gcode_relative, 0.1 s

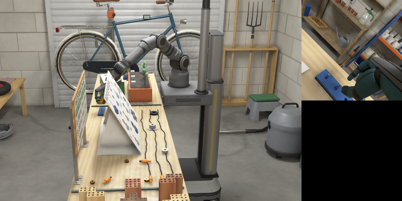R 548 368 59, 5 12 -99, 100 8 6, 7, tips 13 25 104, 13 53 105, 5 37 62. Base. Camera 399 2283 766, -6 -94 -34, -100 7 0

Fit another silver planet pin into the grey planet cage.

G91 G1 X-0.3 Y0.4 Z-0.3 A0.0 B0.0 C0.0 S7.2
